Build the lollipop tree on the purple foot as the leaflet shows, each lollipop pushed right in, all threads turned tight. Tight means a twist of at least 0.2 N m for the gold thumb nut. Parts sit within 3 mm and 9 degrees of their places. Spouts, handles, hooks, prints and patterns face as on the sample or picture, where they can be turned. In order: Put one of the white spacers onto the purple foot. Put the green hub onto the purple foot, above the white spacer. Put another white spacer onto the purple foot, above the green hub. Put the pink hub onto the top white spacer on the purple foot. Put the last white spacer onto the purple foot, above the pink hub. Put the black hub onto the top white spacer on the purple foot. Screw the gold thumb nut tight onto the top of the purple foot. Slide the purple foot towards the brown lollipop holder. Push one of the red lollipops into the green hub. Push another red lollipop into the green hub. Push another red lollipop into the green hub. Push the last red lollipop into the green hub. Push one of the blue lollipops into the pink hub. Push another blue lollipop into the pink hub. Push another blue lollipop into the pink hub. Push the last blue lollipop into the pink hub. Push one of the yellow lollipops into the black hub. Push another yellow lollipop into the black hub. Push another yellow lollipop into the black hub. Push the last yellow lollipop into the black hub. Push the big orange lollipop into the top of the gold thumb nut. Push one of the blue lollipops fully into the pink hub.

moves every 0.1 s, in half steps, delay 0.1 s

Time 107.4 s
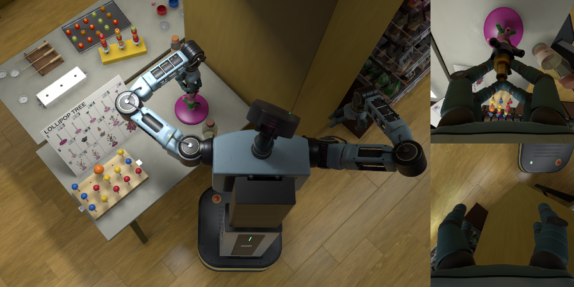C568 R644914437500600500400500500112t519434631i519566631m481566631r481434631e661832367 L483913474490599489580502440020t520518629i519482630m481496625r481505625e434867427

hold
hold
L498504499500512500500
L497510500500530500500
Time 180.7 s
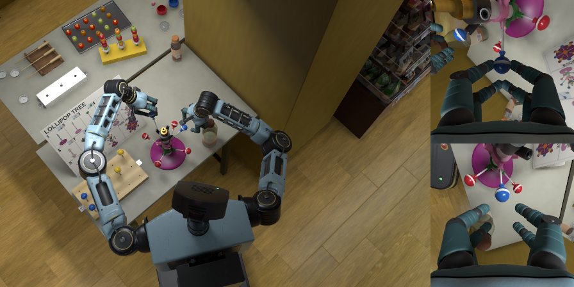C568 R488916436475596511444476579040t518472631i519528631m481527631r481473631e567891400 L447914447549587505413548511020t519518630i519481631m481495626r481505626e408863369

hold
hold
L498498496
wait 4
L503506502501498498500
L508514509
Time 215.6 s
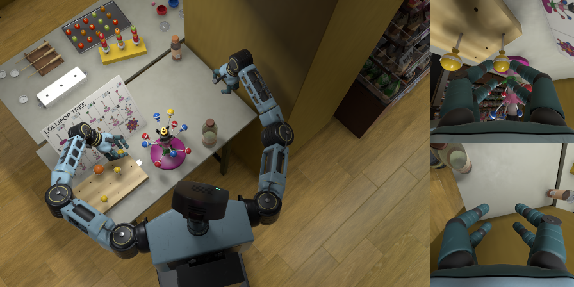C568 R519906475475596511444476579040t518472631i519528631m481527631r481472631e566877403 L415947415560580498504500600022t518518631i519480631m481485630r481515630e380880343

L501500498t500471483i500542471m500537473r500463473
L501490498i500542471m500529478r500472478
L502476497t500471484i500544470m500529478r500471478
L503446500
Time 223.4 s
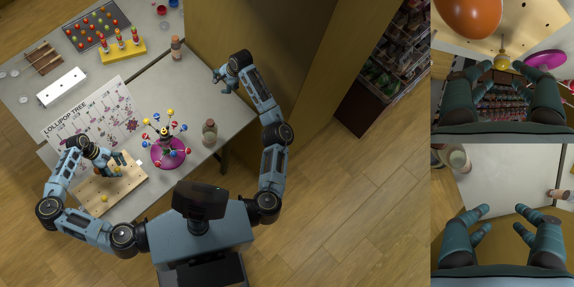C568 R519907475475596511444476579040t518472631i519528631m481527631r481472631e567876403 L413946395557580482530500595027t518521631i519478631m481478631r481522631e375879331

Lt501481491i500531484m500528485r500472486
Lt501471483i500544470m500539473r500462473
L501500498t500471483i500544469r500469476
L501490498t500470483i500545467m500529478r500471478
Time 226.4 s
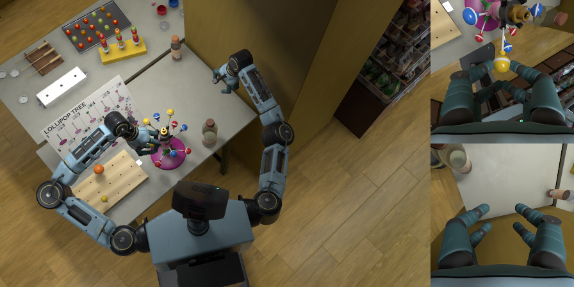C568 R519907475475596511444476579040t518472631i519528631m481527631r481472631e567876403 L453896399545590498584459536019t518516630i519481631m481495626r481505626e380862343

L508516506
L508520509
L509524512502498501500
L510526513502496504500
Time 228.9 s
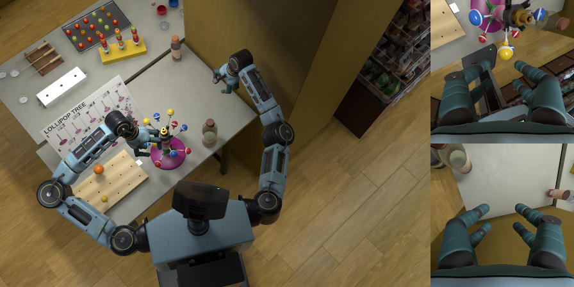C568 R519907475474596511444476579040t518472631i519528631m481527631r481472631e567876403 L451894399542591498584462540038t518527631i519473631m481474631r481526631e380861343

L383558426471478495500t501500500
L372580420461470495500
L369594418455466496500
L372604417451462497500
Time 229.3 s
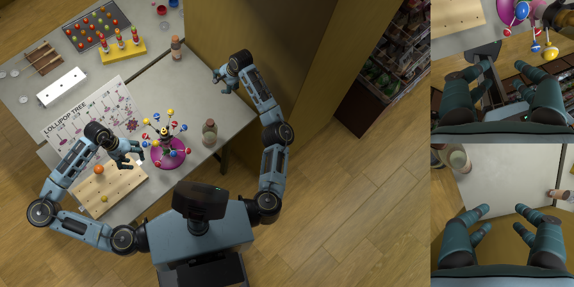C568 R519906475474596511444476579040t518472631i519528631m481527631r481472631e567876403 L433902388545589491577467555037t519527631i519473631m481474631r481526631e373866329

L374610417450462499500
L379616418450464502500
L386620419452468503500
L399618424459474504500
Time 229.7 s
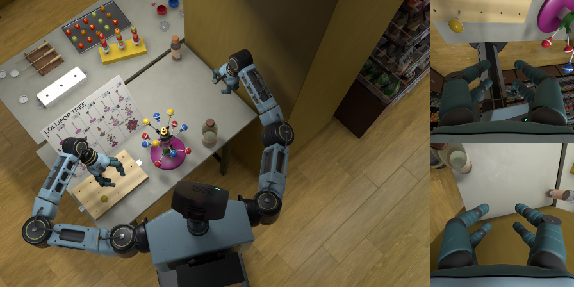C568 R519906475475596511444476579040t518472631i519528631m481527631r481472631e567876403 L414919376549584477563483576037t519527631i519473631m481474631r481526631e370871314

L416610435468480505500
L444588451478486506500
L467564467486492505500
L488538480
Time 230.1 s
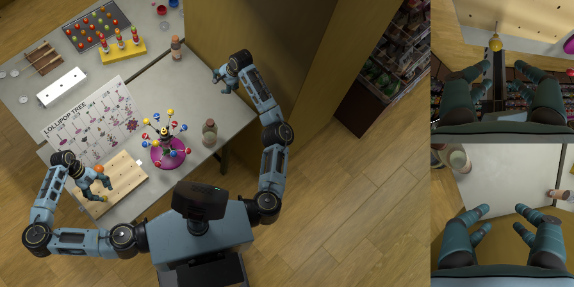C568 R518906475475596511444476579040t518472631i519528631m481527631r481472631e567876403 L401935366551580469554498584037t519527631i519473631m481474631r481526631e370873309

hold
hold
hold
hold
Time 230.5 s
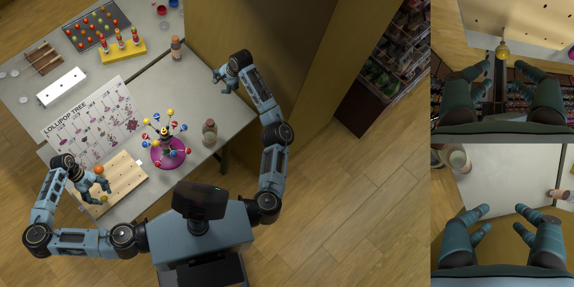C568 R519906475475596511444476579040t518472631i519528631m481527631r481472631e567876403 L400939365551580468554500584037t519527631i519473631m481474631r481526631e370874308

hold
L505514497
L511530493
L515544491
L515546491t500495500i500506500m500505500r500494500e500506510
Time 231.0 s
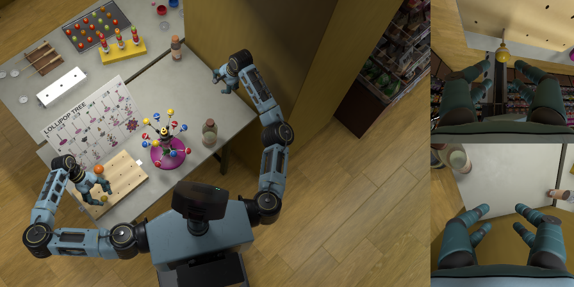C568 R519906475475596511444476579040t518472631i519528631m481527631r481472631e567876403 L401942364551580468554500584037t519527631i519473631m481474631r481526631e370874308

L511534493t500489500i500512500m500511500r500488500e500500510
L507520495t500489500m500511500
Lt500496499i500507498m500506499r500493498
Lt500488495i500522490m500519492r500480491
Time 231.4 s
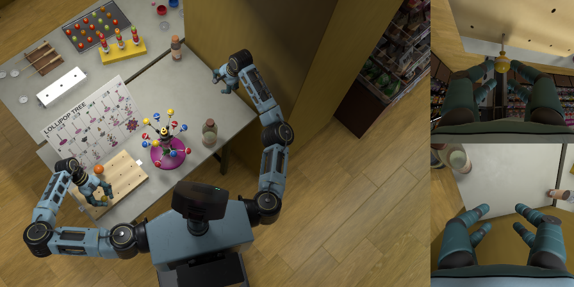C568 R519906475475596511444476579040t518472631i519528631m481527631r481472631e567876403 L402947363551580468554500584022t519519631i519480632m481483631r481517631e370875310

Lt500477488i500538477m500533480r500467479
L501500498t500470483i500544469m500537472r500464472
L501488498i500543470m500529478r500472479
L501474498t500470484i500544468m500530477r500471478
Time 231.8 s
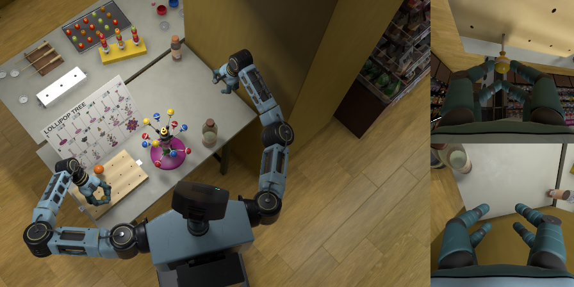C568 R519907475475596511444476579040t518472631i519528631m481527631r481472631e567876403 L402947363551580468554500584018t519517629i519482630m481495626r481504625e370875310

L504450498
L510432497
L534422499500500503500
L564420502502500507500
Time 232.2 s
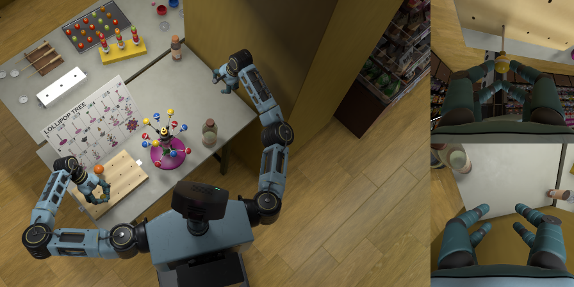C568 R518906475475596511443476579040t518472631i519528631m481527631r481472631e567876403 L404938363551580468554500584018t519517629i519482630m481495626r481504625e370873307

L601418508503500512500
L627414516505500516500
L646414525506500522500
L655414532509500525500
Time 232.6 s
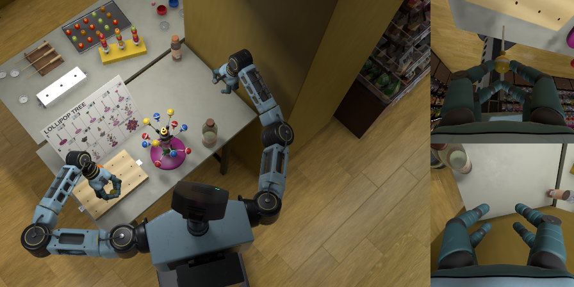C568 R519906475475596511443476579040t518472631i519528631m481527631r481472631e567876403 L417927365545584470554502584018t519517629i519482630m481495626r481504625e370872308

Re497500500 L658416542509500527500e522470634
L657418552511498529500e539456655
L654418562509498530500
L653420571511498531500
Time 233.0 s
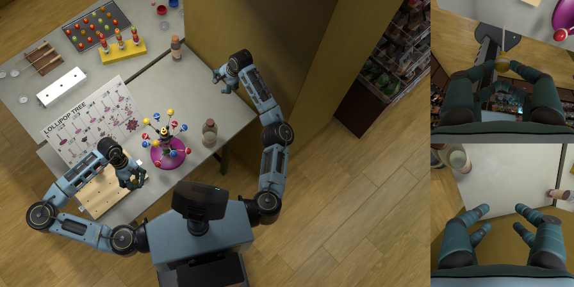C568 R519907475475596511444476579040t518472631i519528631m481527631r481472631e567876403 L441914372531591474553506585018t519517629i519482630m481495626r481504625e372868326

L648424580512498530500
L645426588512500530500
L639430598512498527500
L632434608512498527500
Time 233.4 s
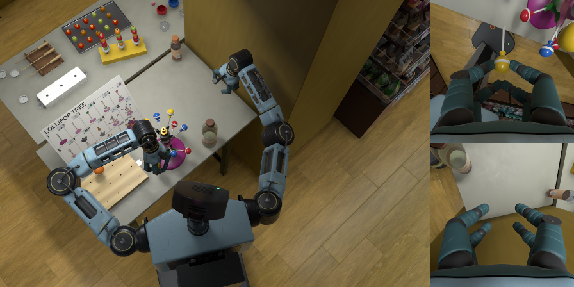C568 R519907475475596511444476579040t518472631i519528631m481527631r481472631e567876403 L463903385515597479551511585018t519517629i519482630m481495626r481504625e387858352

L620442616512498524500
L606450618511500519500
L580468606509500515500
L553486587
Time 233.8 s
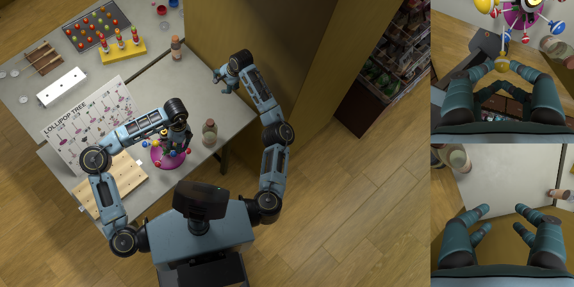C568 R519907475474596511444476579040t518472631i519528631m481527631r481472631e567876403 L480894403502599483550513586018t519517629i519482630m481495626r481504625e413850368

L523506561
L502518537
L492518517504500501500
hold
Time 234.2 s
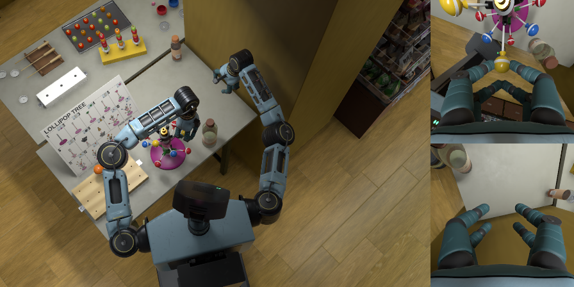C568 R519907475474596511444476579040t518472631i519528631m481527631r481472631e567876403 L485894413500599485549513586018t519517629i519482630m481495626r481504625e426849372

hold
hold
hold
hold
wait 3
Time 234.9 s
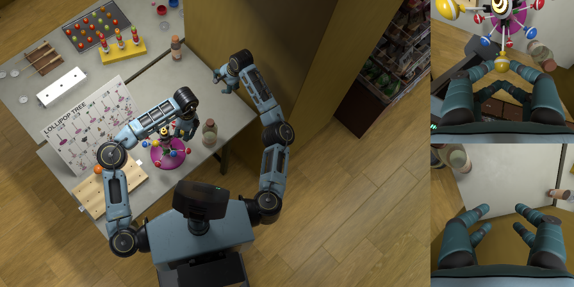C568 R519907475474596511444476579040t518472631i519528631m481527631r481472631e567876403 L484895414499599486549512586018t519517629i519482630m481495626r481504625e426850372

L497498498
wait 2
L498502496497498498500
L501506496495498496500
L498510496
L494512498
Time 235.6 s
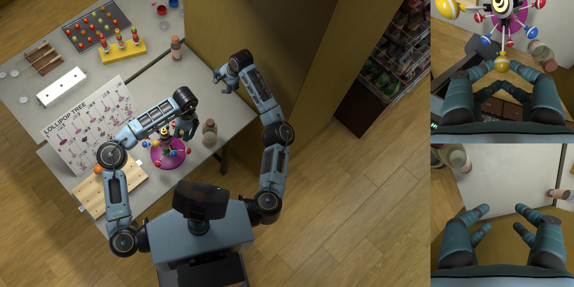C568 R519907475474596511444476579040t518472631i519528631m481527631r481472631e567876403 L484896413500599485549513586018t519517629i519482630m481495626r481504625e426850372

L490516500
L486520502
L484524505500498500500
L481528508497498500500
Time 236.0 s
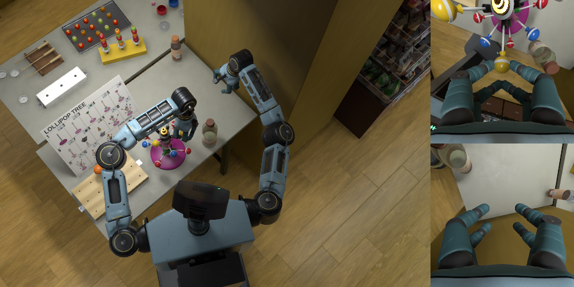C568 R519906475474596511444476579040t518472631i519528631m481527631r481472631e567876403 L483898414501599484549513586018t519517629i519482630m481495626r481504625e425852373

L479534511
L476536512496498502500t500471485i500545467
L477532510497498500500t500471484i500544468
L482524506
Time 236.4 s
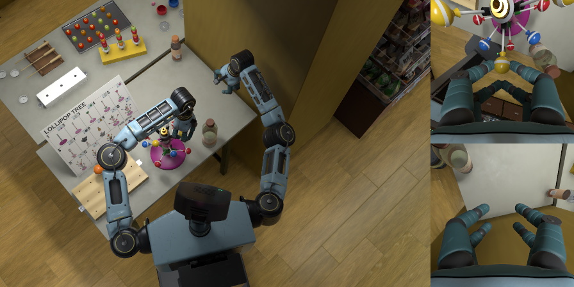C568 R520906474474596511444475579040t518472631i519528631m481527631r481472631e566876403 L482901415500599483548515587018t518517629i519482630m481495626r481504625e425853373

hold
hold
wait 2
L494506501t500484493i500526488m500517490r500484490
L497500500t500501500i500501500m500499500r500500501
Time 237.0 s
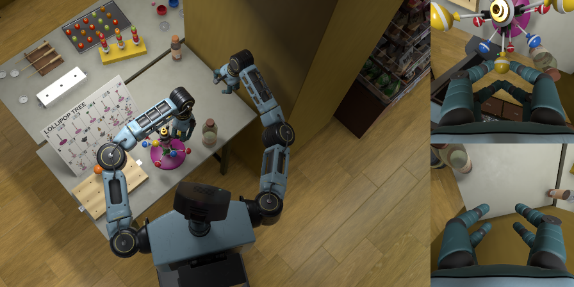C568 R519906474474596511444475579040t518472631i519528631m481527631r481472631e566876403 L481902415500598483547515587018t518517629i519482630m481495626r481504625e424854373

Lt500502500i500498500m500498500r500502500
L498500499t500504500i500496500m500496500r500504500
Lt500508501i500493500m500488502r500514502
L502496494t501511501i500492500m500485503r500516503
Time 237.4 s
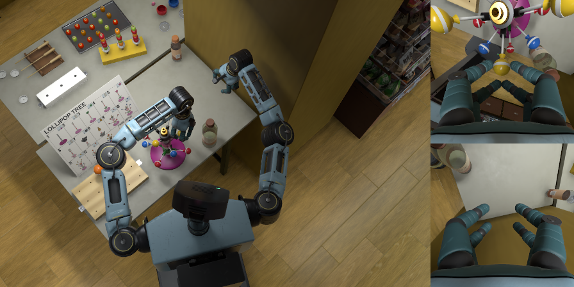C568 R518907475475596511443476579040t518472631i519528631m481527631r481472631e566876403 L481902416500598482547515587026t518521629i519478631m481491627r481507626e425854373

L505484494t501505501i500495500m500486503r500516504
L507472495t500504501i500495500m500487502r500514503
L509454495t500506501i500493500m500487502r500514502
L508442493m500490501
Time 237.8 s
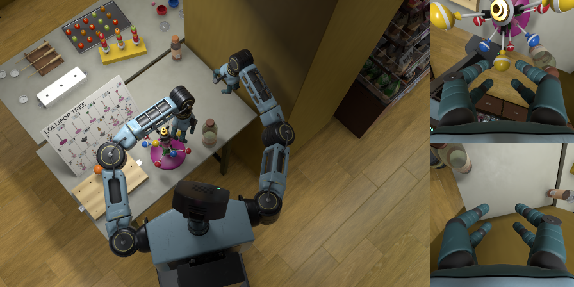C568 R519906475474596511444476579040t518472631i519528631m481527631r481472631e567876403 L482900415500598482547515587042t518529631i519471631m481474630r481526630e425853373

L486440489500498497500
L452448483499498494500t500502500m500496500
L406464477499496489500m500498500r500502500e409488470
L368480473498494486500
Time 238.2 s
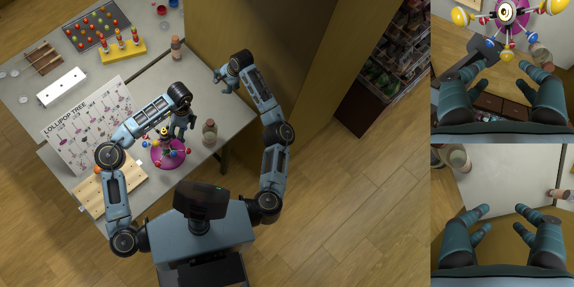C568 R519907475474596511444476579040t518472631i519528631m481527631r481472631e567876403 L479891414502598482547515587052t518534631i519466631m481466631r481533631e424850372

L341500470498492480500
L329516465497490478500
L326532463497488475500
L327544464497488472500
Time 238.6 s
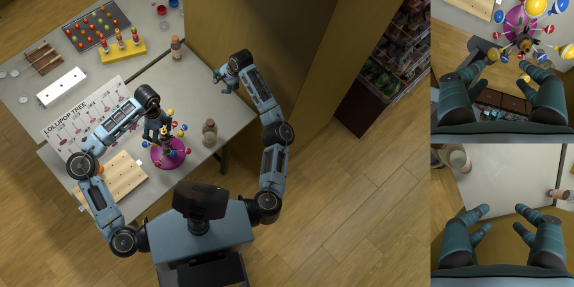C568 R519907475474596511444476579040t518472631i519528631m481527631r481472631e567876403 L456891410513597482544510589052t518535631i519466631m481466631r481534631e403851364

L329554465495488471500
L332564465495488471500
L336576466493488469500
L342586465495488471500
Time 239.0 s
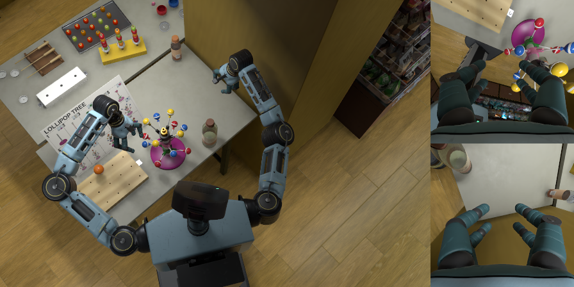C568 R519906475474596511444476579040t518472631i519528631m481527631r481472631e567876403 L430899405530594482540505592052t518535631i519466631m481466631r481534631e384860348

L349596466495488471500e456548423
L356604466495488474500e470540438
L366616467495488474500
L381624468497490478500
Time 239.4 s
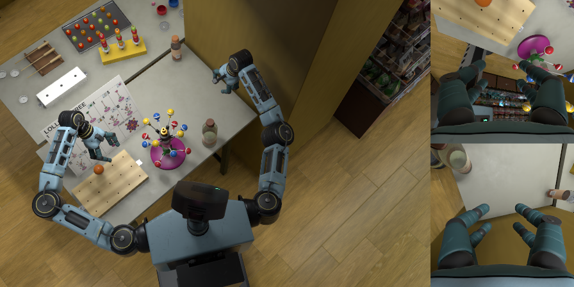C568 R519906475475596511444476579040t518472631i519528631m481527631r481472631e567876403 L407914401547586481534502594052t518535631i519466631m481466631r481534631e376868335

L405624472496492482500
L431618474497494488500
L464594482
L487568487500498497500
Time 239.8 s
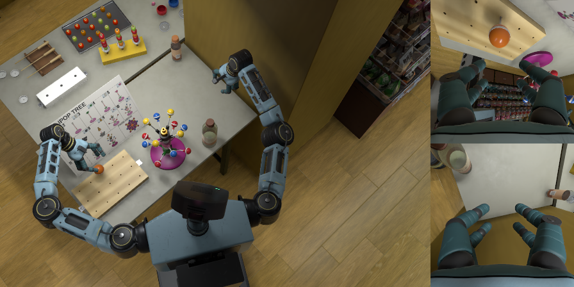C568 R518906475475596511444476579040t518472631i519528631m481527631r481472631e567876403 L392933397556580482530501595052t518535631i519466631m481466631r481534631e374875332

L498540493
hold
hold
hold
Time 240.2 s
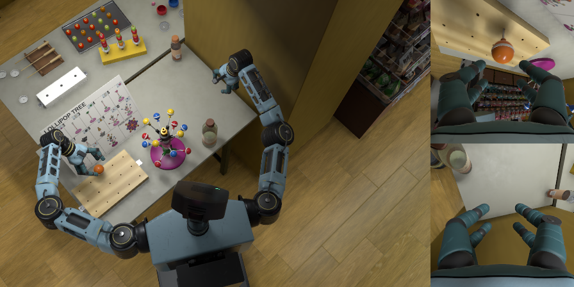C568 R519906475475596511444476579040t518472631i519528631m481527631r481472631e567876403 L391940396557580482530500595052t518535631i519466631m481466631r481534631e375878332

hold
L502498497
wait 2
L504506498
L507514498
L514530495
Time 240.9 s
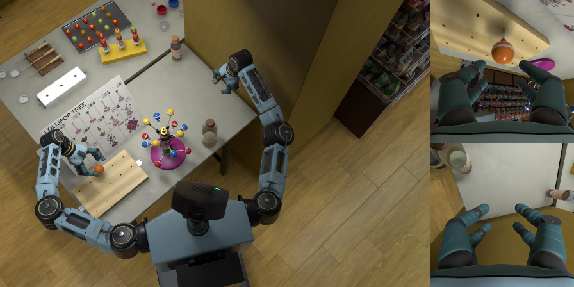C568 R519906475475596511444476579040t518472631i519528631m481527631r481472631e567876403 L391940395557580482530500595052t518535631i519466631m481466631r481534631e375878332

L516540495501500498500
L516542492
L514534495t500494500i500506500m500506500r500494500
Lt500488500i500512500m500512500r500488500
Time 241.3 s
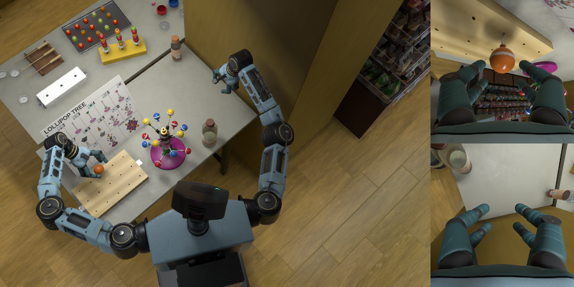C568 R519906475475596511444476579040t518472631i519528631m481527631r481472631e567876403 L393947395558580482530500595051t518534631i519467631m481467631r481534631e375880332

L507510498t500488500i500512500m500512500r500488500
Lt500488500i500512500m500512500r500488500
Lt500498500i500501500m500509500r500491500
Lt500487495i500521493m500516494r500484494
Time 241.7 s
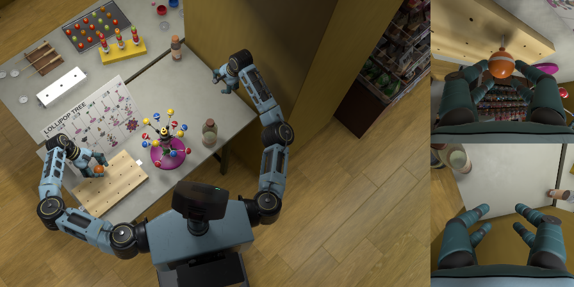C568 R519906475475596511444476579040t518472631i519528631m481527631r481472631e567876403 L394948395558580482530500595037t518525632i519472632m481479631r481521631e375881332

Lt500475488i500539481m500530483r500470483
Lt500466483i500550470m500537473r500462473
L501498496t500468484i500549470m500527480r500473480
L501488498m500523483r500476483
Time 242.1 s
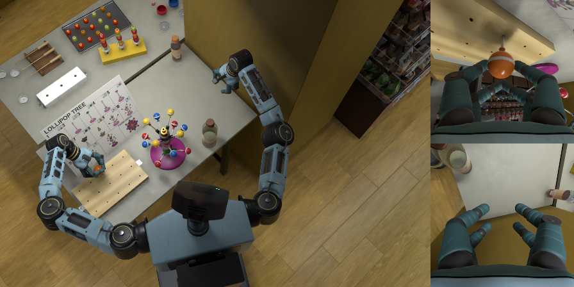C568 R519906475475596511444476579040t518472631i519528631m481527631r481472631e567876403 L394948395558580482530500595034t518523630i519473631m481495624r481505624e375881332

L501472498
L503446500
L510424500
L528406509
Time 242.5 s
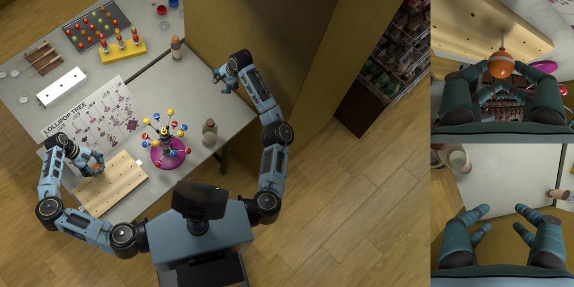C568 R518906475475596511443476579040t518472631i519528631m481527631r481472631e567876403 L394943395558580482530500595034t518523630i519473631m481495624r481505624e375880331

L554394519
L579386529498500499500
L600378538e510462533
L614376543
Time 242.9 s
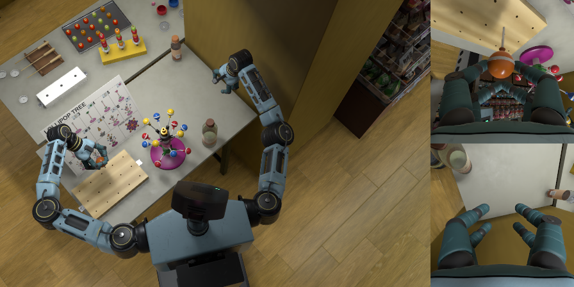C568 R518906475475596511443476579040t518472631i519528631m481527631r481472631e567876403 L402927398558580482530500596034t518523630i519473631m481495624r481505624e374875331

L620376545497500500500
L624378546
L625380547
L628384547498500499500
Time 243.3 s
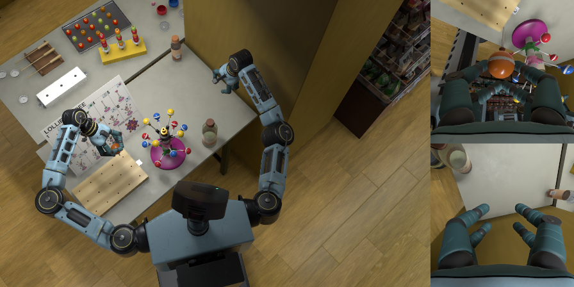C568 R519906475475596511444476579040t518472631i519528631m481527631r481472631e567876403 L420908406557580481530501595034t518523630i519473631m481495624r481505624e377869338

L630386548
L633388548497500498500
L631392549
L630402548t501470486i499549469
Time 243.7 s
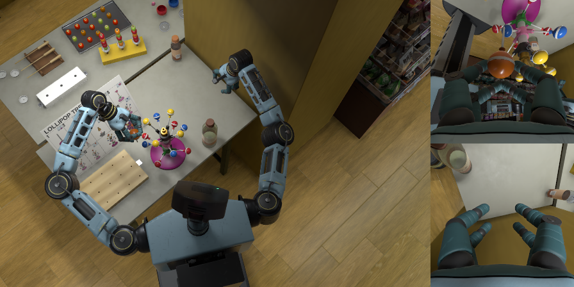C568 R519907475475596511444476579040t518472631i519528631m481527631r481472631e567876403 L443889414557579480530503595034t518523630i519473631m481495624r481505624e388861354

L622414545
L604438536e581462556
L582464528e566476542
L550494517e538490522
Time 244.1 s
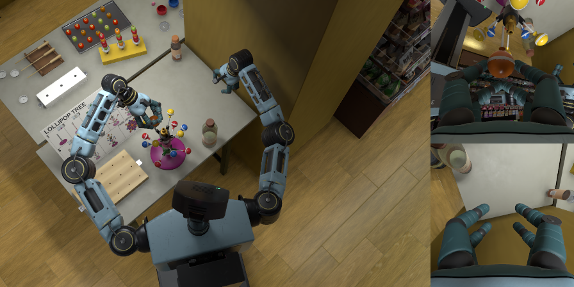C568 R519907475475596511444476579040t518472631i519528631m481527631r481472631e567876403 L459878421557579479530503595034t519523630i519473631m481495624r481505624e399856362

L525514507
L507518501
hold
L500504497
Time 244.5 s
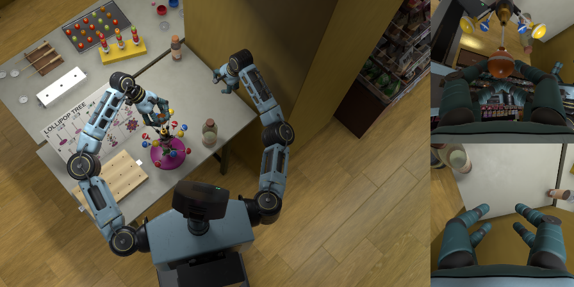C568 R519907475475596511444476579040t518472631i519528631m481527631r481472631e567876403 L463880422558579480530503595034t519523630i519473631m481495624r481505624e403855365

hold
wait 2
L500504500497500498500
L499510502495500496500
L499514502495500496500
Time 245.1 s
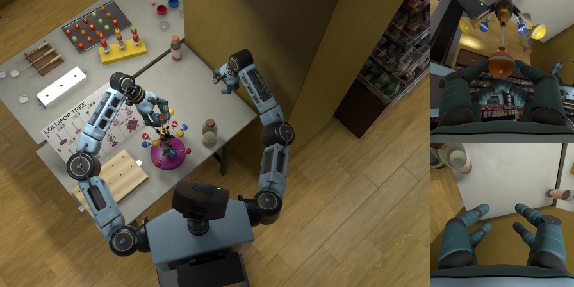C568 R519907475474596511444476579040t518472631i519528631m481527631r481472631e567876403 L463880422558579480530503595034t519523630i519473631m481495624r481505624e403856365

L500518500
L501522498
L500524497
L500528497
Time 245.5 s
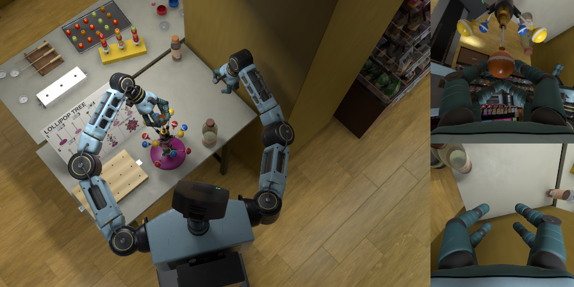C568 R519907475474596511444476579040t518472631i519528631m481527631r481472631e567876403 L463883423559577478530504595034t519523630i519473631m481495624r481505624e403857365

L500534497
L498536499
L500536500498500499500
L500528500
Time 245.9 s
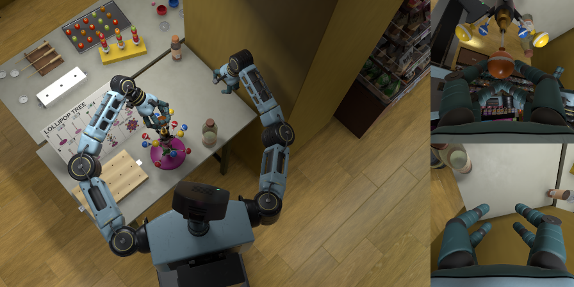C568 R519906474474596511444476579040t518472631i519528631m481527631r481472631e567876403 L463886423559578478530504595034t519523630i519473631m481495624r481505624e403859365

hold
L500516497t500469485i500548471
hold
hold
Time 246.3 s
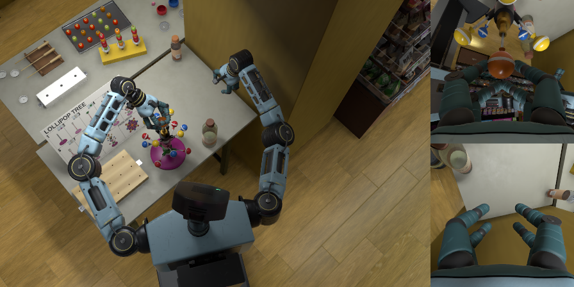C568 R519906474474596511444476579040t518472631i519528631m481527631r481472631e567876403 L463888423560577478530504595034t519523630i519473631m481495624r481505624e402860365

hold
L500508500t500476490i500540481m500518488r500482488
L500500500t500491498i500515497m500506497r500493497
L500498500t500501500i500499500m500499500r500501500
Lt500503500i500497500m500497500r500503500
Lt500505500i500496500m500496500r500505500
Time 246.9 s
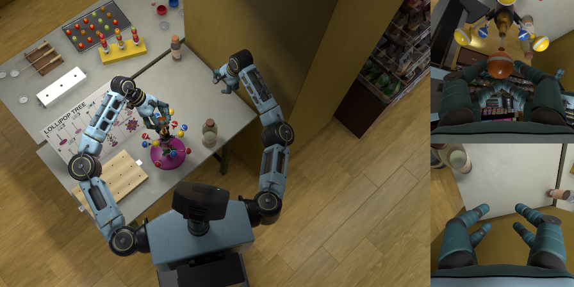C568 R519907475474596511444476579040t518472631i519528631m481527631r481472631e567876403 L463888423559577478530505595037t519524630i519470632m481494625r481506625e403860365

L498496496t500514500i500490499m500479504r500521504
L495486496t500511501i500490499m500477505r500523505
L491474498t500506501i500496500m500479505r500521505
L486452502i500502500m500487503r500513503
